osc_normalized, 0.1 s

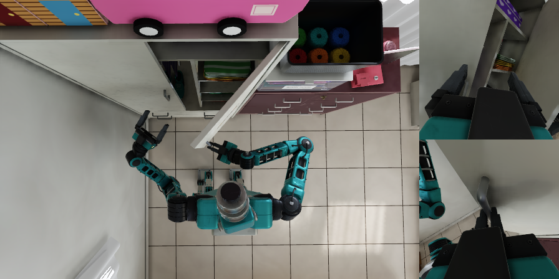R 309 86 1059, 31 72 -61, 92 -40 0, 12. L 420 321 1213, 79 -53 30, -59 -80 14, 94. Camera 303 100 2290, 3 0 -100, -1 -100 0

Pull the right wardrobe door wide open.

[0.000, 0.000, 0.000, 0.000, 0.000, 0.000, 0.99, 0.000, 0.000, 0.000, 0.000, 0.000, 0.000, -1.00]
